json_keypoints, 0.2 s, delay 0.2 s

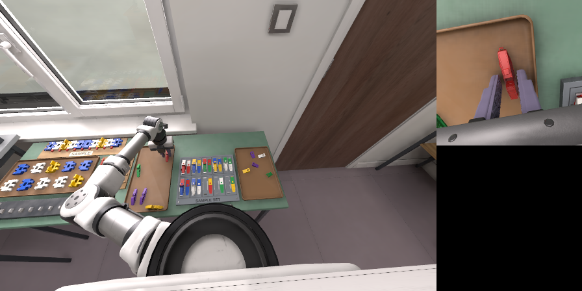R 733 242 23, 0 1 -100, 8 -100 -1, 23. Base. Camera 244 -5 720, 61 -4 -79, -6 -100 0
{"arm": {"points": [732.9, 240.7, 142.6, 731.6, 263.3, 22.9, 734.8, 220.9, 22.4]}, "base": [0.0, 0.0, 0.000]}

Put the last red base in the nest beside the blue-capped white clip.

{"arm": {"points": [732.8, 240.6, 142.6, 732.4, 252.0, 22.7, 733.9, 232.1, 22.5]}}
